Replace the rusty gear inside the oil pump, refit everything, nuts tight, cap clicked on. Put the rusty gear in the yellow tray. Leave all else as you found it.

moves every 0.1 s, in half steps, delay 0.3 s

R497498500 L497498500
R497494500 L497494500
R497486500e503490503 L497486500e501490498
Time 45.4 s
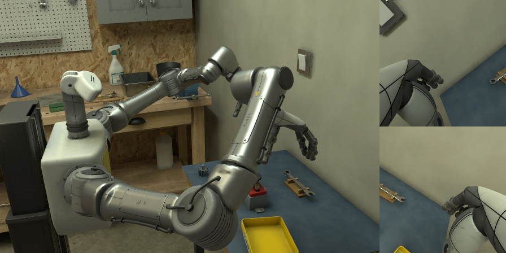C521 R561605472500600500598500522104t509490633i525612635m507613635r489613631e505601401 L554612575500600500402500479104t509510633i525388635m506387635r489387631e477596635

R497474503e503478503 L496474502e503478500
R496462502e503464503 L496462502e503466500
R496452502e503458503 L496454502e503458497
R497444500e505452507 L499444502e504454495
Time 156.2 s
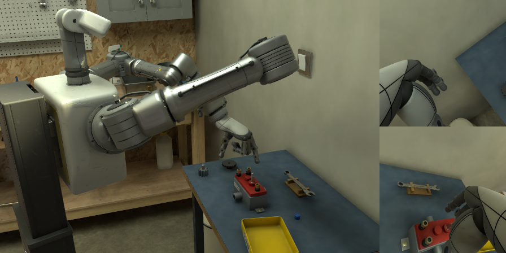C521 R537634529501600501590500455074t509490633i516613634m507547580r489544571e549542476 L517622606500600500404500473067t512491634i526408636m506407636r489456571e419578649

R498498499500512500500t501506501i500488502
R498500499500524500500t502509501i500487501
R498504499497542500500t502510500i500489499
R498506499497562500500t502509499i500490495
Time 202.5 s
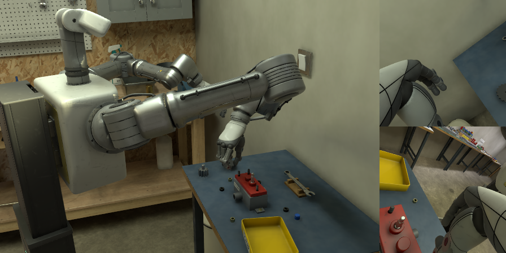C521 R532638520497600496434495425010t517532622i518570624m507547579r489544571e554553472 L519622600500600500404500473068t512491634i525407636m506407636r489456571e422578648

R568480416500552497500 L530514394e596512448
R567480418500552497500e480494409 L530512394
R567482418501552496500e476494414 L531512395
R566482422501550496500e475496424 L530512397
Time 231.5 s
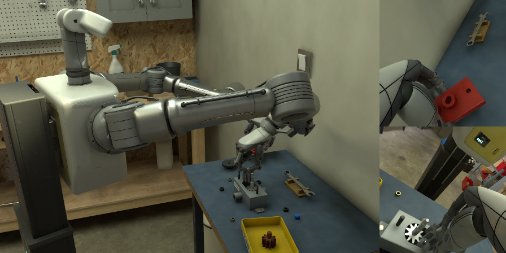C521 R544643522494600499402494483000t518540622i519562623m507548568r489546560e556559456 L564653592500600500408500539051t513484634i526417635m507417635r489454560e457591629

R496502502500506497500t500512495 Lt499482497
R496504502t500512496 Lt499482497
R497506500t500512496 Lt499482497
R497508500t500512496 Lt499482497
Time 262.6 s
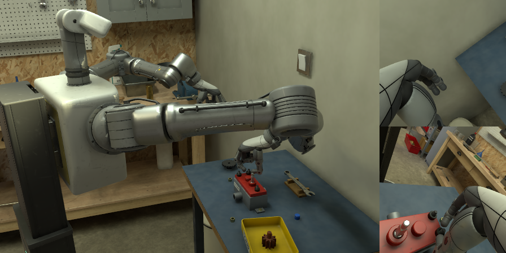C521 R546648532494600504415493553009t517533622i519568623m507548568r489545560e555563445 L517622605500600500404500472068t512492634i525407636m507407635r489457571e418577650

R524510589498470499500m500500506r500499505e504528629
R522528582500474500500m500500502r500499504e497542621
R513548550501482498500t500500501m500500502
R504560517
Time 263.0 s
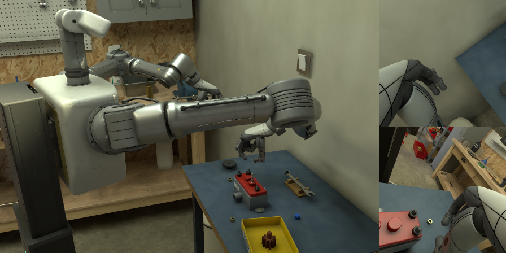C521 R550643545494600502408493539010t517532622i518569624m507546577r489544568e556565464 L517622606500600500404500472068t512492634i525407636m507407635r489457571e418577650

R501554498
R500534497m500501501
R498514499
hold
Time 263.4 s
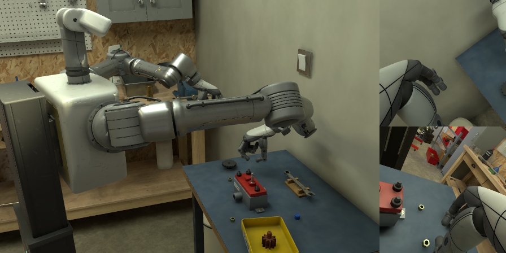C521 R552652554493600502405493529010t517532622i518570624m507546579r489543571e556572475 L517622606500600500404500472068t512492634i525407636m507407635r489457571e418576650

hold
hold
R497510497500498500500
R496524499499494502500
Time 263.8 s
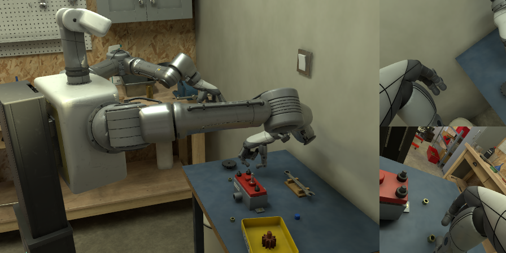C521 R553657554494600502405494529010t517532623i518570624m507547580r489543571e556575475 L517622606500600500404500472068t512492634i525407636m507407635r489457571e418576650

R496536499499494502500
R497538500500494500500
R498532499
R497524497t500503500i500498500
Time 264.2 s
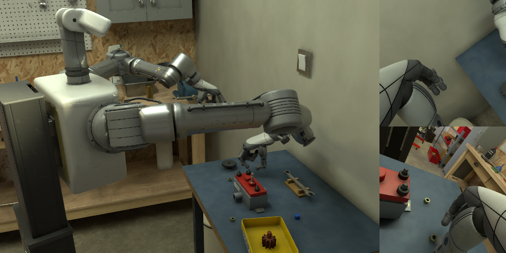C521 R552660554493600501404493527010t517532623i518570624m507547580r489543571e556578478 L517622606500600500404500472068t512492634i525407636m507407635r489457571e418576650

Rt501506500i501495500
R498502499
Rt501505500i501495500
Rt501505500i500495500
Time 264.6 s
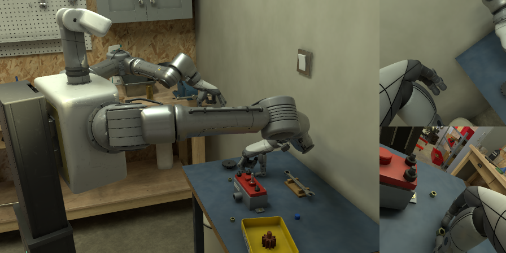C521 R552666554493600501403493525008t517534622i518569624m507547580r489543571e555581479 L517622606500600500404500472068t512492634i525407636m507407635r489457571e418576650

Rt500501500i500499500
Rt500503499i500497498m500500499r500500499
Rt500506498i501494497m500500496r500500497
Rt500507497i501493496
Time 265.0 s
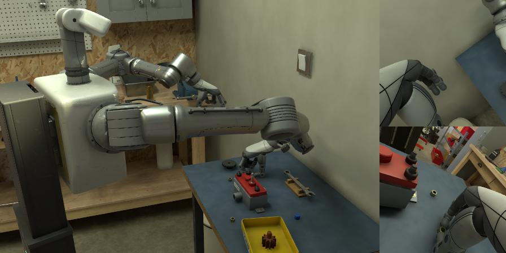C521 R552666554493600501403493525001t518538622i519564624m507547580r489543571e555581479 L517622606500600500404500472068t512492634i525407636m507407635r489457571e418576650

Rt500507498i501493497m500500497r500500497
R497490497t500507498m500500497r500500497
R497474497t500507498m500500497r500500497
R498448499t500507498m500500497r500500497
R498426496t500507498m500500497r500501497
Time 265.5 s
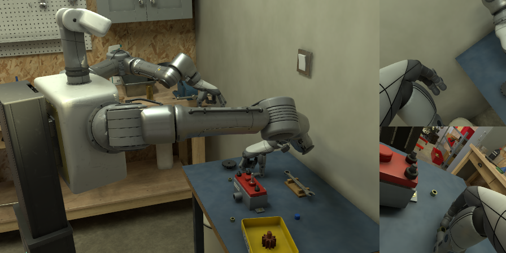C521 R552667554493600501403493525000t518539621i519564623m507547576r489543568e555581479 L517622606500600500404500472068t512492634i525407636m507407635r489457571e418576650

R495410488
R491408474500502500500t500507497m500500497r500501498e503442466
R483432443499504502500t500507497m500500497r500501498e504448440
R476460417500506503500t500507498m500501497e503462419
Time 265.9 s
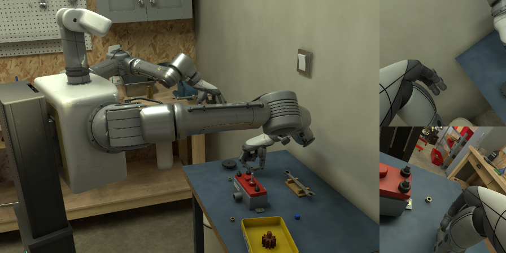C521 R552655554494600502403494525000t518539622i519564623m507547572r489544563e556572475 L517622606500600500404500472068t512492634i525407636m507407635r489457571e418576650

R474482407500508503500e500472411
R476496414499506502500t500507498m500501499r500502499e496482418
R483514443499504502500
R491526474t500507497
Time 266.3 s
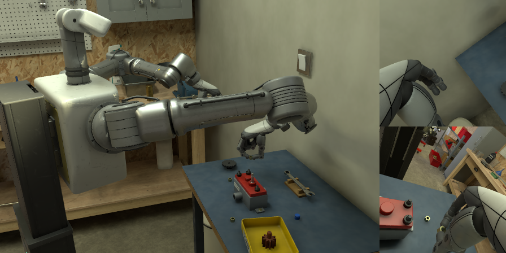C521 R549643542494600502404493528000t518539622i519564623m507548568r489545561e556562458 L517622606500600500404500472068t512492634i525407636m507407635r489457571e418577650

R495526493t500507497
R497520500500506500500t500507497
R498510499500532500500t500507498
R497502497500562500500t500507498
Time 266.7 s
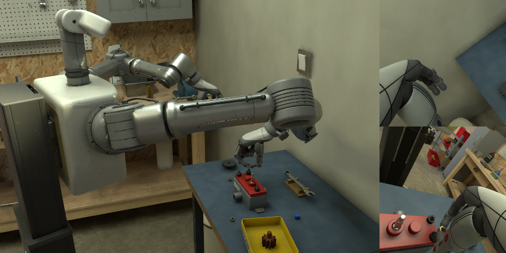C521 R546645532493600502405493531001t518539622i519564623m507549568r489547560e556562452 L517621605500600500404500472068t512492634i525407636m507407635r489457571e418577650

R498498496500578500500t500508498
R498498496500582500500t500508498
R497498497500582500500t500508498
R497498497501576498500t500507498
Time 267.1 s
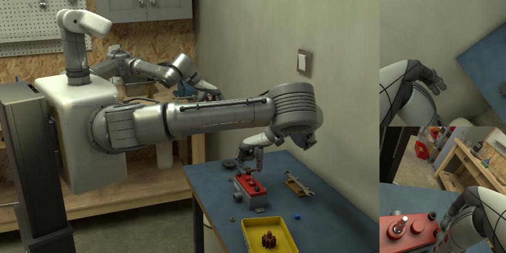C521 R546648532494600503414493551001t518539622i519563623m507549568r489547560e555563446 L517622606500600500404500472068t512492634i525407636m507407635r489457571e418577650

R497498497503548500500t500507498
R497498500503520500500t500507497
Rt500507497
Rt500507497
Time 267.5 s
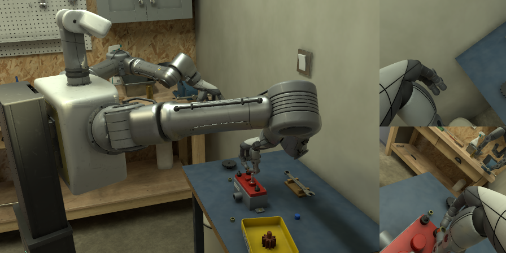C521 R546648532497600505459494591001t518539622i519563623m507549568r489547560e551557432 L517622605500600500404500472068t512492634i525407636m507407635r489457571e418577650

Rt500506498i501495498
Rt500502500i500498500
Rt500499500i500501500
hold
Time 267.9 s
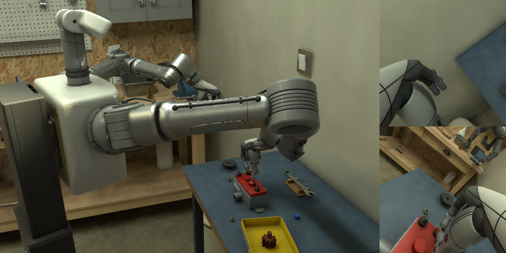C521 R546648532497600506463493593001t518539622i519563623m507549568r489547560e551557432 L517622605500600500404500472068t512492634i525407636m507407635r489457571e418577650

Rt500499500
R498500499t500499500i500501500
R498498499t500497500i500503500
R498486499t499496500i499504500
R497474500500496500500m500499503r500499502
R492464506500476500500m500499506r500498506
R486462514500452500500m500500506r500497507
R480474520500428500500m500500507r500498507e518506565
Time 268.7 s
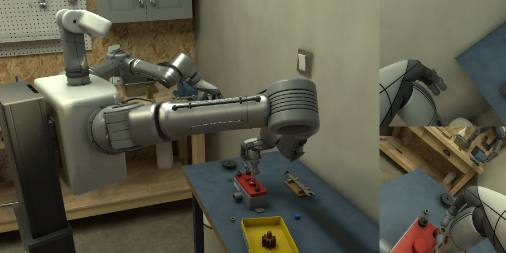C521 R546647532497600507463493592008t517534622i518568623m507548568r489547560e551556432 L517622605500600500404500472068t512492634i525407636m507407635r489457571e418577650

R478490523500412500500m500500506r500499505e523516590
R475496526500404500500m500499504
R474500525498402499500m500500502
R474498525498402499500m500500502r500500501
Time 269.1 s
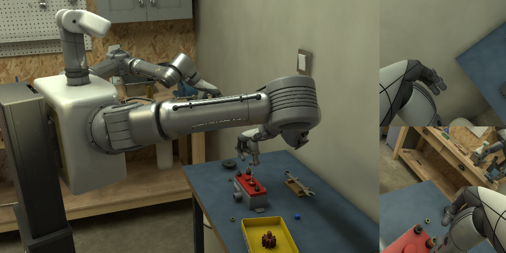C521 R544641534495600506436493577009t517533622i518569623m507548575r489544568e553556437 L517621605500600500404500472068t512492634i525407636m507407635r489457571e418577650

R472500526497404500500
R472502526497402500500
R471508525498402499500
R472518524498402499500e473506624
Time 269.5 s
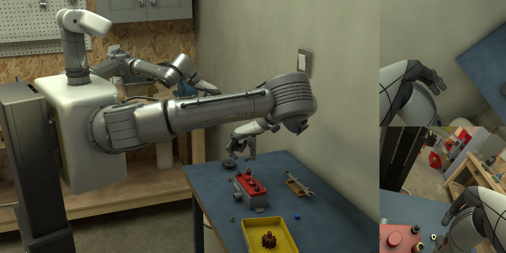C521 R539641539493600501401493510009t517533622i518569623m507547580r489543571e556561465 L517622606500600500404500472068t512492634i525407636m507407635r489457571e418577650

R472530524498406499500
R478550520498420499500
R483566514498438499500
R490560505498464499500
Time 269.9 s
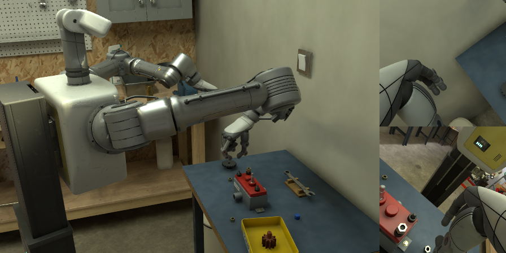C521 R534643544493600497413493452009t517533622i518569623m507547580r489543571e553562484 L517622606500600500404500472068t512492634i525407636m507407635r489457571e418577650

R496540499501486498500
R500518497
hold
hold
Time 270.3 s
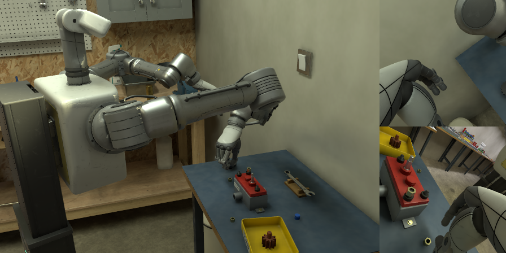C521 R531655547495600493443492418009t517533622i518569623m507547580r489543571e548569500 L517622606500600500404500472068t512492634i525407636m507407635r489457571e418577650

hold
R498502499500496500500
R498508496500490500500
R498518496500484500500
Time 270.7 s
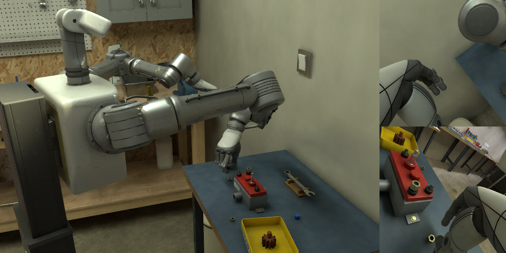C521 R531657547496600494443493418009t517533622i518569623m507547580r489543571e548569500 L517622606500600500404500472068t512492634i525407636m507407635r489457571e418577650

R498526496500478500500
R497530497500480500500
R500530497500486497500
R500526497500492497500
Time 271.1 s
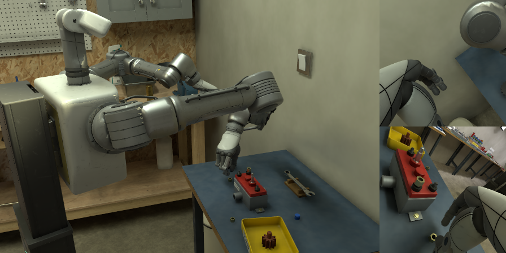C521 R531659547496600494450493413009t517533622i518569623m507547580r489543571e547570501 L517622606500600500404500472068t512492634i525407636m507407635r489457571e418577650

R500520497t500501500i500499500
R500510497t501504500i501495500
hold
R498500496t501504500i501495500
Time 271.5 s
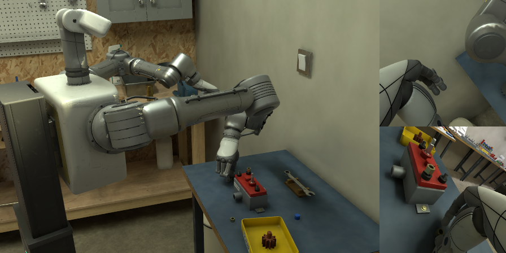C521 R531666547497600493459493409009t517533622i518569623m507547580r489543571e546574505 L517622606500600500404500472068t512492634i525407636m507407635r489457571e418577650

Rt500504500i500495500
Ri500495500
Rt500501500i500498499
Rt500504498i501496497m500500498r500500498
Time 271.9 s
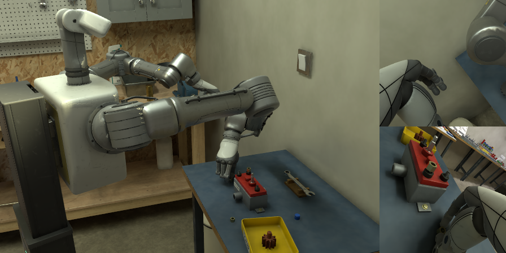C521 R531666547498600493459493409002t517537622i519563624m507547580r489543571e546574505 L517622606500600500404500472068t512492634i525407636m507407635r489457571e418577650

Rt500507497i501493496m500500496r500500497
R498498499t500507498i501494497r500500497
R498488499t500507498m500500497r500500497
R500472497t500507498m500500497r500500497
R500446497t500506498i501494497m500500497r500500497
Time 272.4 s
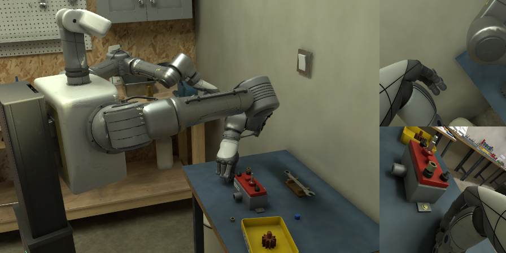C521 R531667547498600493459493409001t518538621i519562623m507547578r489543569e546574505 L517622606500600500404500472068t512492634i525407636m507407635r489457571e418577650

R498422496502498501500t500506498m500500497r500500497
R501410490502492501500t500506498m500500497r500501497e500438487
R504414480500484500500
R507438470497474500500t500506498i501494498m500500497r500501498
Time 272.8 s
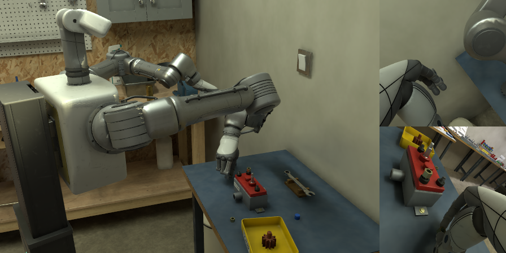C521 R531659547498600493459493409001t518538621i519562623m507547573r489543565e547568503 L517622606500600500404500472068t512492634i525407636m507407635r489457571e418577650

R511464462497466500500
R512484461499464502500t500506498m500501498r500501498
R511492459500464500500t500506498m500501498
R511496459500464500500t500506498r499501499
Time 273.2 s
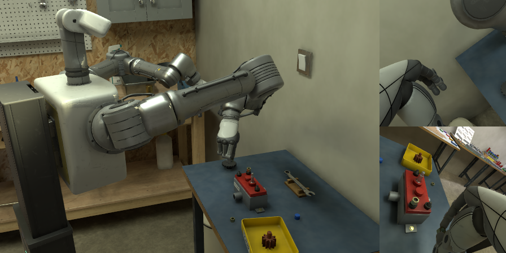C521 R531645544498600494469493405001t518538621i519562623m507547570r489545562e547558499 L516622606500600500404500472068t512492634i525407636m507407635r489457571e418577650

R510498461498462499500t500506498r499501499
R510500461498464499500t500506498
R508502465500468500500t500506498
R505512475500480500500t500506498
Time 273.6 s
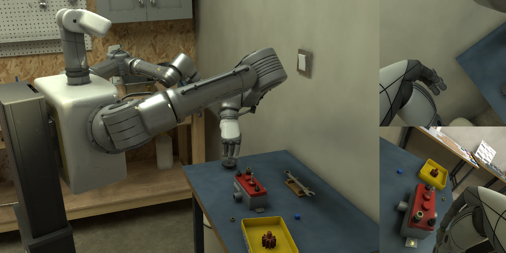C521 R535643535500600493499493400001t518538621i519563623m507548568r489546560e548552494 L517622606500600500404500472068t512492634i525407636m507407635r489457571e418577650

R503522487500490500500t500506498
R500524494t500506498
R500518497498504499500t500506498
R498510499498532499500t500506498
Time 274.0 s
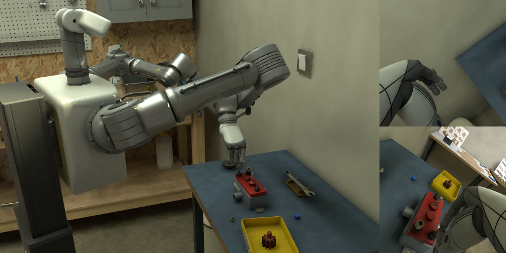C521 R536644529501600494517493402001t518538621i519563623m507548568r488546560e548550491 L517622606500600500404500472068t512492634i525407636m507407635r489457571e418577650

R498502499500562500500t500506498e510524488
R498500499502578501500t499506498i501493497
R498500499502580501500t499506498
R498500499500580500500t499506498
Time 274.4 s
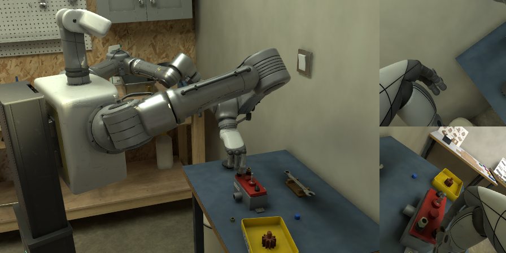C521 R536648529501600492504492400001t518538621i519563623m507548568r488546560e550555490 L517622606500600500404500472068t512492634i525407636m507407635r489457571e418577650

R498498499500576500500t499506498
R498498499500548500500t499507498
R498500499503518500500t499507498
R498498499t500507498
